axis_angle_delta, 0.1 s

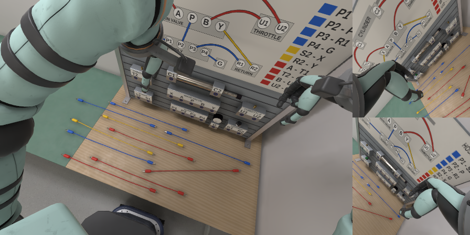R 508 -279 543, -15 8 -99, 99 5 -15, 23, tips 13 14 105, 13 63 105, 5 37 62. L 478 5 541, -18 10 -98, -98 -1 18, 23, tips 13 -14 105, 13 -63 105, 5 -36 62. Base. Camera 257 -95 809, 50 6 -86, 31 -94 11

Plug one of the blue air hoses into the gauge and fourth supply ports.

right position: 1.9 3.9 -2.9; rotation: 0.21 0.70 0.68 5.3; gripper: 1.5; thumb: 0.0 0.5 0.0; index: 0.0 -0.5 0.0; middle: 0.0 0.0 0.0
left position: 2.4 0.2 -4.7; rotation: 0.52 0.82 -0.25 4.9; gripper: 1.5; thumb: 0.0 -0.5 0.0; index: 0.0 0.4 0.0; middle: 0.0 0.0 0.0
base: 0.0 0.0 0.0
